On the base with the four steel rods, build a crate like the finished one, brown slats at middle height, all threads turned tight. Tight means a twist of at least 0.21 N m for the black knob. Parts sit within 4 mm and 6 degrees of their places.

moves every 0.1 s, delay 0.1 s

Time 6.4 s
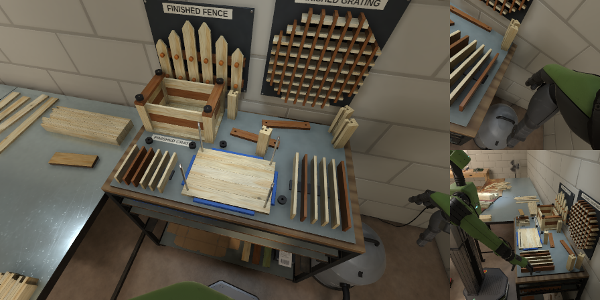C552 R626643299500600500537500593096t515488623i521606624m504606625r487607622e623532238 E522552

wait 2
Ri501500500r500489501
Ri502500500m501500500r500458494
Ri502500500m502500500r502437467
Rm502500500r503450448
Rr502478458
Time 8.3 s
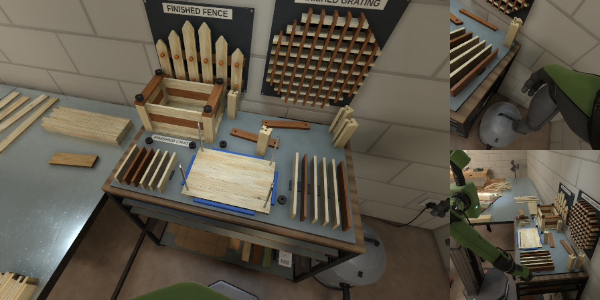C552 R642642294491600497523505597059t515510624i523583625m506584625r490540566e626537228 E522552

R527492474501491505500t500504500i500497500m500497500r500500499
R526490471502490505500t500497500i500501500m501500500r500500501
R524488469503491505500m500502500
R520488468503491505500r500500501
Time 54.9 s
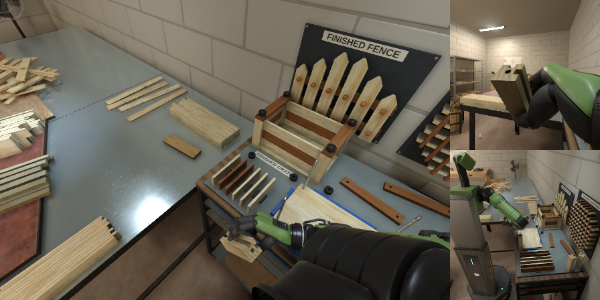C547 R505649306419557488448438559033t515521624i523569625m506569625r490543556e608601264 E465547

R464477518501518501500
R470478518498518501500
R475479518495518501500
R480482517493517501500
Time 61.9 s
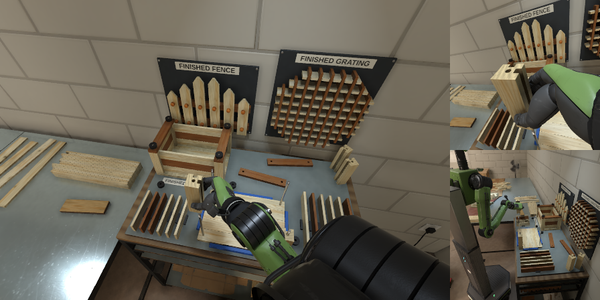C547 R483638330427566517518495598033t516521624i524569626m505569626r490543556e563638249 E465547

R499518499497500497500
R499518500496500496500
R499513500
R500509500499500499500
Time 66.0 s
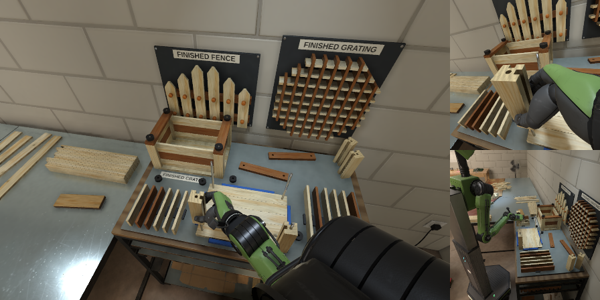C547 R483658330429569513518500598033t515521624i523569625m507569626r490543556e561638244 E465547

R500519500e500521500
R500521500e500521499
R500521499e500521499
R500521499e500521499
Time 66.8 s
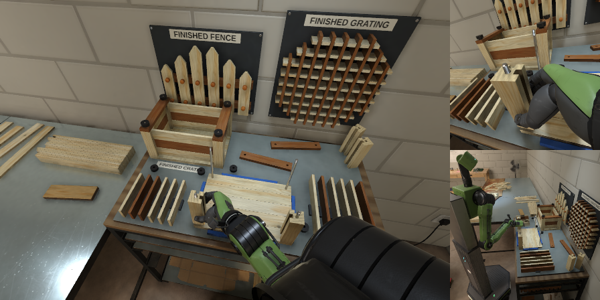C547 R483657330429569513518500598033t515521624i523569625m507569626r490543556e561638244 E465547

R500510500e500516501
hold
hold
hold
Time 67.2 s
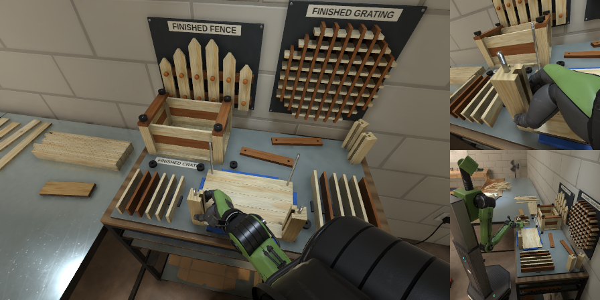C547 R483656330429569513518500598033t516521624i524569625m506569625r490543556e561638245 E465547

hold
Rt501516497i499493499m500493499
Rt500507499i500497499m500497499
Rt500499500i500501500m500501500
Rt500498500i500502500m500502500
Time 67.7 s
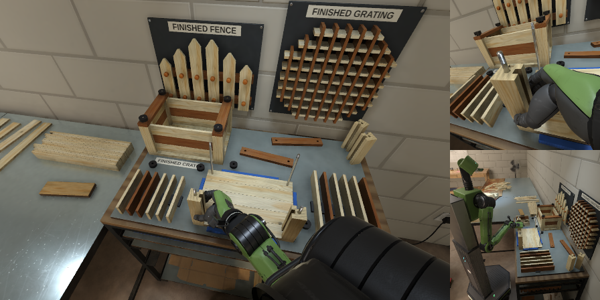C547 R483656330429569513518500598034t516521625i524570625m506570626r490543556e561638245 E465547

Rt500497500i500503500m500503500
Rt500496500i500504500m500504500
Rt500494500i500507500m500508500r500499504
Rt499496500r500499505
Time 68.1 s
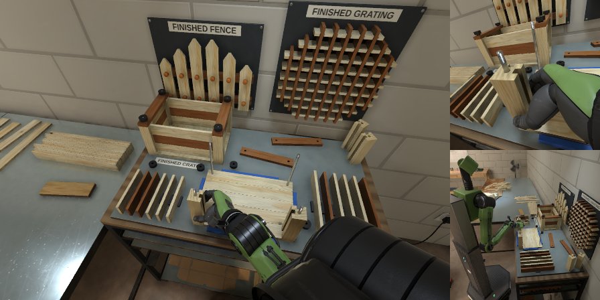C547 R483656330429569513518500598044t516516625i524575625m506575626r490543556e561638245 E465547

Rt499498500r500499506
Ri500502500r500499505
Rr500499505
R503499499
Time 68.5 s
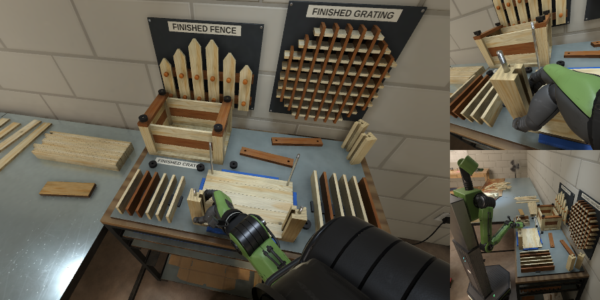C547 R483656330429569513518500598051t515514625i524579625m506579626r490541564e561638245 E465547

R506497498r500499502
R510495498
R512494498t500503500i500498500m500497500
R515490498500500500500t500504499i499498500m500498499
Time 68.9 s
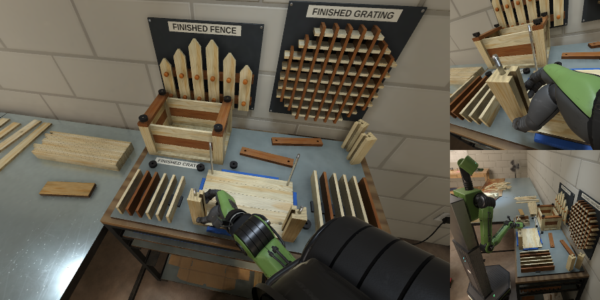C547 R486654329429569513518500598051t515514625i524579625m506579626r490540566e565637245 E465547

R519485499t500502500m500498500
R521479505500500496500t500504499i500498500m500497499
R520477512501501491500t500501500i500499500m500499500
R515481517502501486500t500504500i500498500m500498500
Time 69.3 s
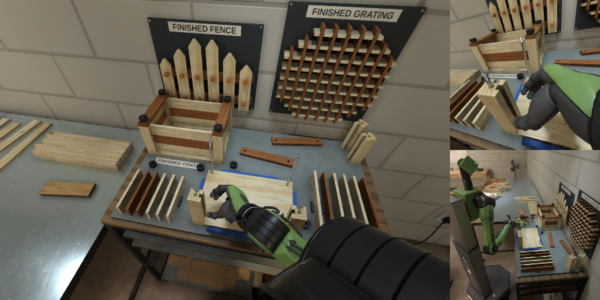C547 R495646331434574514519498598043t515518624i524577625m506576625r490540566e581629258 E465547

R509489519501502483500t500499500i500499500m500501500
R506492519500502481500
R505491517499501481500m500501500
R506489513498500482500
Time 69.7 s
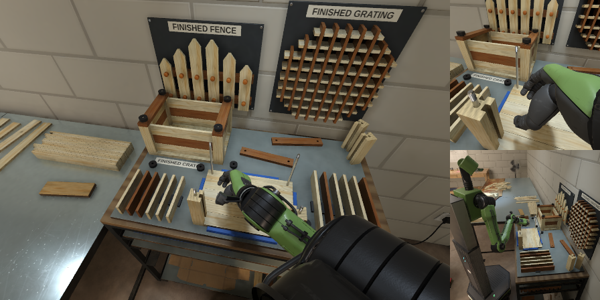C547 R500642339455588515520493598043t515518624i524576625m506576625r490540566e573634270 E465547

R507488510496500483500
R507487506495499484500
R506488503495498486500
R504490500495499490500
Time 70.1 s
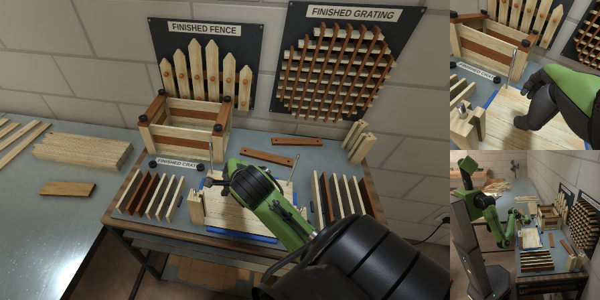C547 R503637342477597509516495599044t515517624i524576625m506577625r490540566e561637281 E465547

R503493499496499493500
R502496499498499496500
hold
hold
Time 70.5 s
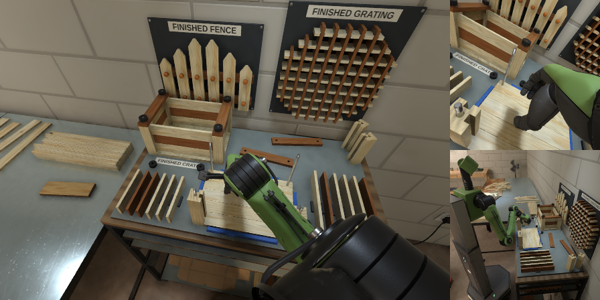C547 R504635341483598505515498599044t515517624i524576625m506577625r490540566e557637285 E465547

hold
R500497500
R500490500e499491501
R500482500e499482501
R500475500e498478502
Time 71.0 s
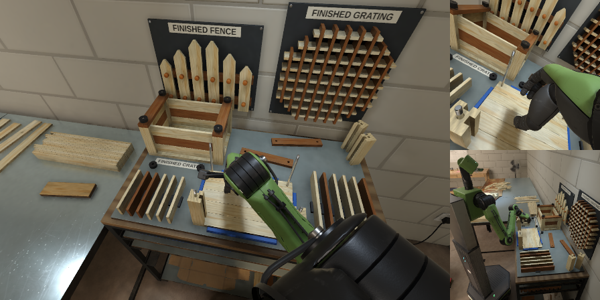C547 R504635341483598505515497599044t515517624i524576625m506577625r490540566e557637285 E465547

R500475500e498478503
R500476500e499478502
R500479500e500479500
R500479500e500479500
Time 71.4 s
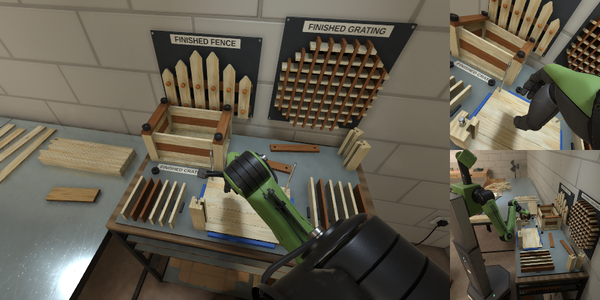C547 R504634341483598505515497599044t515517624i524576625m506577625r490540566e556637286 E465547

R500479500e500479500
R500480500e501479499
R500485500e503479496
R500492500e504486496
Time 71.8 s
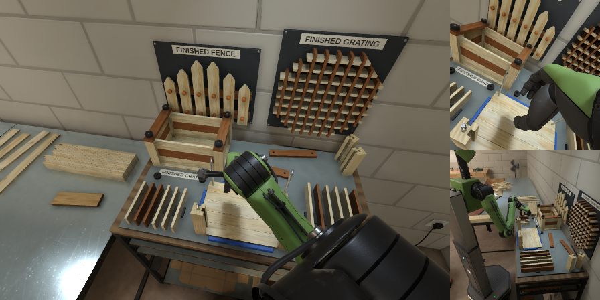C547 R504634341483598505515497599044t515517624i524576625m506577625r490540566e556638286 E465547

hold
hold
hold
hold
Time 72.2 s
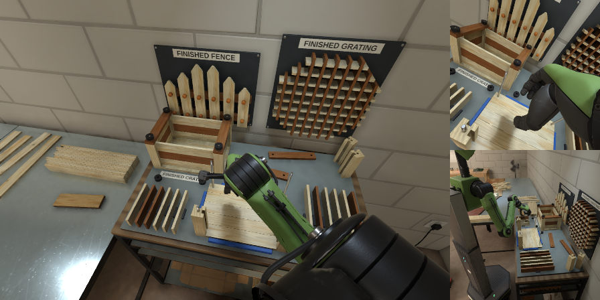C547 R504635341483598505515498599044t515517624i524576625m506577625r490540566e557637285 E465547

hold
B500500505
B500500516
R500500500 B500500530
R499500500 B500500543
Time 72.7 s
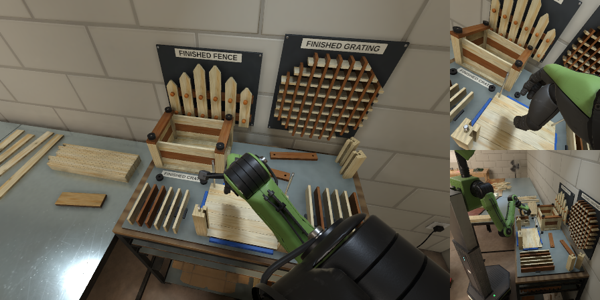C547 R504635341483598505515497599044t515517624i524576625m506577625r490540566e556637286 E465547

B500500554
R498500500 B500500564
B500500570
B500500574
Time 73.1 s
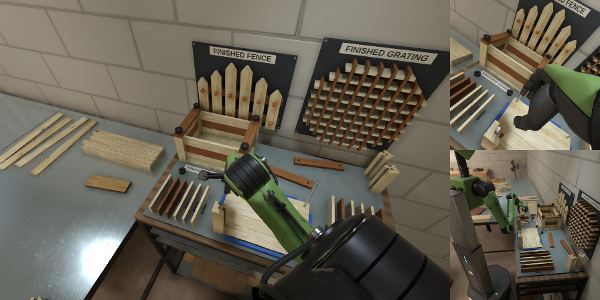C547 R504635341483598505515498599044t515517624i524576625m506577625r490540566e555637286 E465547

B500500576
B500500577
B500500573
B500500567
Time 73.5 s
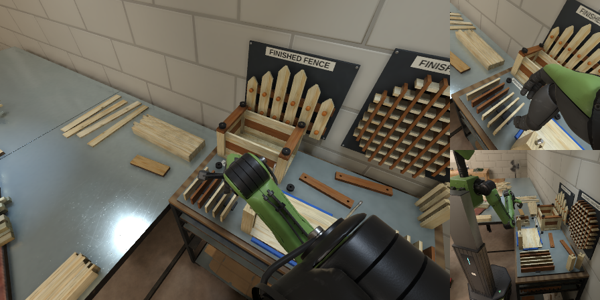C547 R504635341483598505515498599044t515517624i524576625m506577625r490540566e555637286 E465547

B500500560
B500500549
B500500538
B500500525
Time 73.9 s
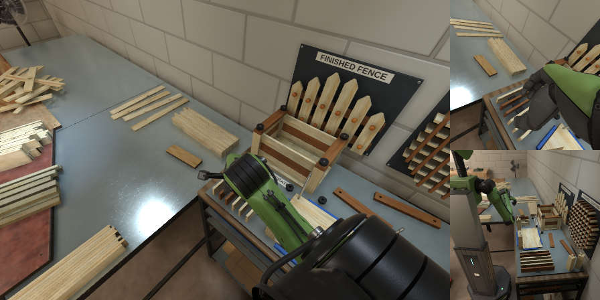C547 R504635341483598505515498599044t515517624i524576625m506577625r490540566e557637285 E465547

R501499500 B500500512
hold
hold
hold
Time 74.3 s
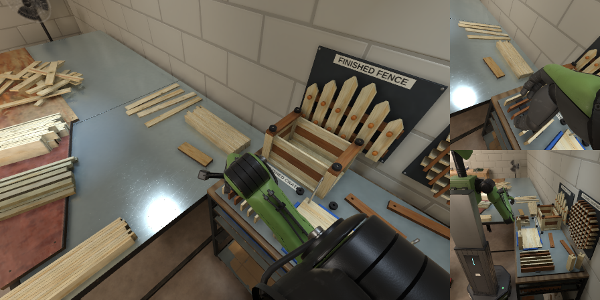C547 R504635341483598505515497599044t515517624i524576625m506577625r490540566e557637285 E465547

hold
R504506504500500498500
R509513509500500495500
R516521515500499493500
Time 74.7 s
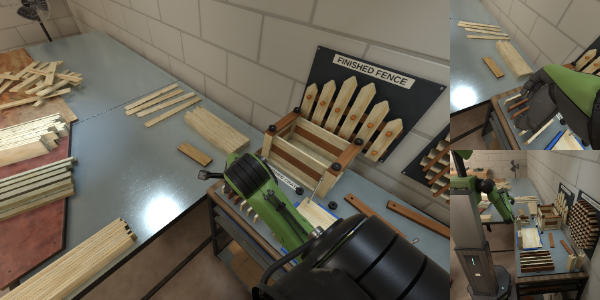C547 R505636342484599505515497599044t515517624i524576625m506577625r490540566e558637285 E465547

R522526519501498491500
R527531520501498489500
R532532521500498488500
R535532520500498488500
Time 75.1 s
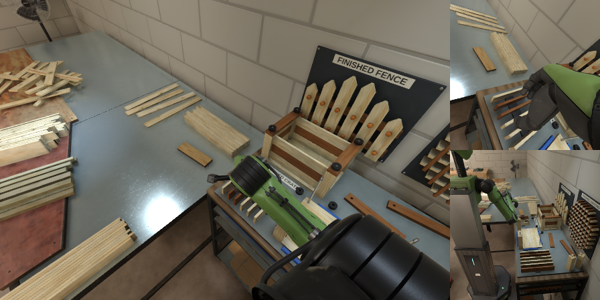C547 R516649350499600505512495599044t515517624i524576625m506577625r490540566e571631285 E465547

R537531519501497489500
R539529518501497489500
R541527517500497489500
R543525516500497489500
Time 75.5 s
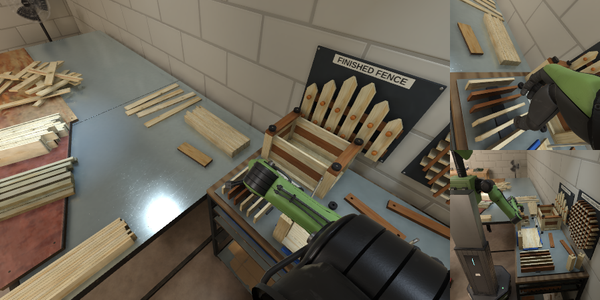C547 R530661358514599506507493599044t515517624i524576625m506577625r490540566e580626285 E465547

R544522515500496489500
R545520514500496489500
R547518513500496489500
R547517513500496490500
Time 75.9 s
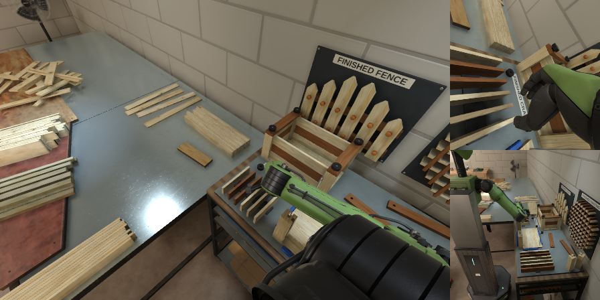C547 R552672365532595507500493600044t515517624i524576625m506577625r490540566e592615286 E465547

R546518512499496491500
R539520509499497494500
R530521506498498496500
R519517504
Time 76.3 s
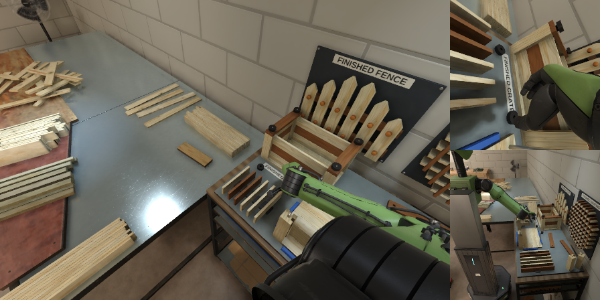C547 R570680369542591507494495600044t515517624i524576625m506577625r490540566e595611287 E465547

R510513502499499500500
R505510500
R503507500
R501504500
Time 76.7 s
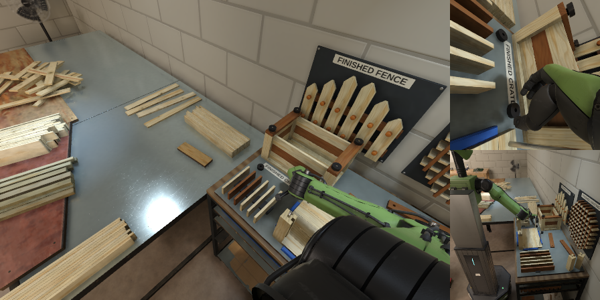C547 R575686370542591506493496600044t515517624i524576625m506576625r490540566e595612286 E465547

R500501500500500500500
hold
hold
hold
R501504500
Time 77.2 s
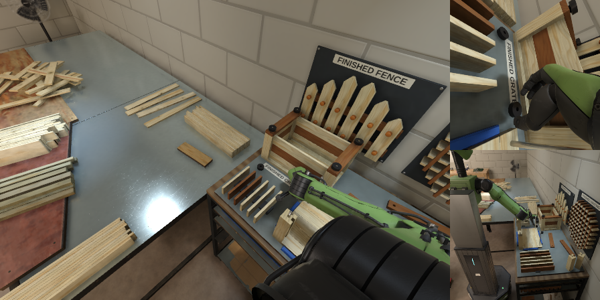C547 R575687370542591506493497600044t515517624i524576625m506577625r490540566e594613286 E465547

R502508500499501500500
R503510500499501501500
R504510501
R504509501
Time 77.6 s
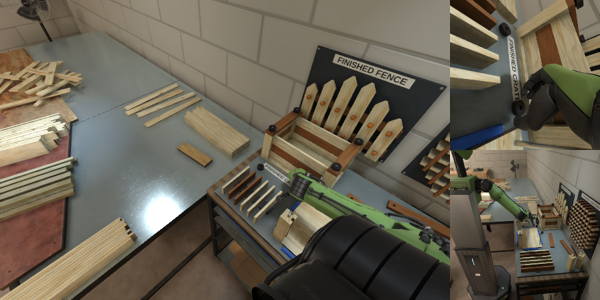C547 R577691370541591505494498600044t515517624i524576625m506577625r490540566e593615286 E465547

R503508500499500500500
R502505500
hold
Ri500501500
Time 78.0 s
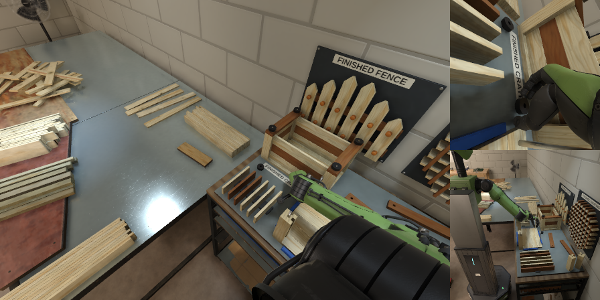C547 R577693370541591504494499600044t515517624i524575625m506576625r490540566e592616286 E465547

Rt500504500i500497500m500496500
Ri500496500m500495500
Rt500504500i500496500
Rt500503500i500496500m500495500
Rt500503500i500496500m500495500
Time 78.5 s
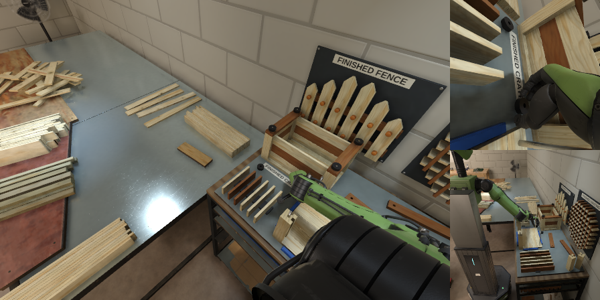C547 R577693370541591504494498600036t515521624i524572625m506572625r490540566e592616286 E465547

Rt500503500i500496500m500495500
Rt500503500i500496500m500495500
Rt500503500i500496500m500495500
Rt500499500i500496500m501500500
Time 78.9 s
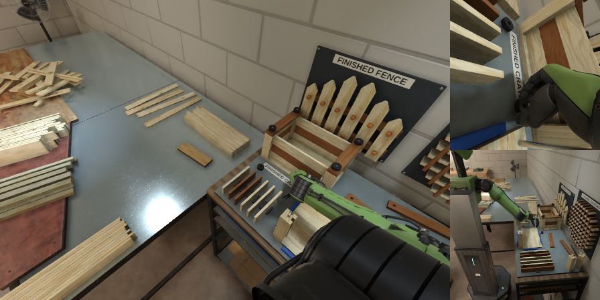C547 R578693370541591504494498600028t515524624i523567625m506566625r490540566e592616286 E465547

Ri500495500m500501500
Ri500495500
Rt500506499i500499499m499497499
Rt501512498i500498499m500494498r500501498
